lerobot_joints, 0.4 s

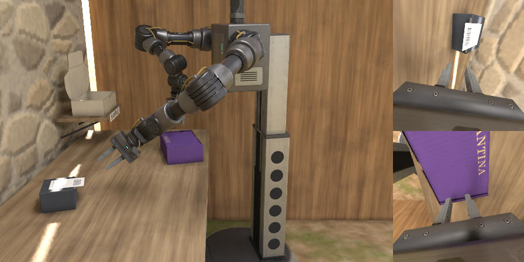R joints 96 -3 -121 131 -69 -10 -54, 312 -103 137, 1 -14 -99, 100 7 0, 32. L joints 68 56 -106 103 0 -43 3, 627 340 120, 80 -7 -59, 58 -10 81, 32. Torso joints 821. Base. Camera 485 1692 617, -14 -95 -28, -99 15 -2
{"right_j1.pos": 96.2, "right_j2.pos": -2.7, "right_j3.pos": -120.7, "right_j4.pos": 131.4, "right_j5.pos": -68.5, "right_j6.pos": -10.2, "right_j7.pos": -53.7, "right_grip.pos": 29, "left_j1.pos": 67.6, "left_j2.pos": 55.5, "left_j3.pos": -106.3, "left_j4.pos": 103.1, "left_j5.pos": 0.3, "left_j6.pos": -42.6, "left_j7.pos": 3.2, "left_grip.pos": 29, "t1.pos": 820.7, "forward.pos": 0.0, "left.pos": 0.0, "turn_left.pos": 0.0}

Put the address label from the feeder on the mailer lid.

{"right_j1.pos": 96.2, "right_j2.pos": -2.8, "right_j3.pos": -120.8, "right_j4.pos": 131.4, "right_j5.pos": -68.6, "right_j6.pos": -10.4, "right_j7.pos": -53.5, "right_grip.pos": 29, "left_j1.pos": 64.7, "left_j2.pos": 55.1, "left_j3.pos": -106.1, "left_j4.pos": 97.6, "left_j5.pos": 11.6, "left_j6.pos": -46.2, "left_j7.pos": 3.7, "left_grip.pos": 29, "t1.pos": 820.8, "forward.pos": 0.1, "left.pos": 0.0, "turn_left.pos": 0.0}
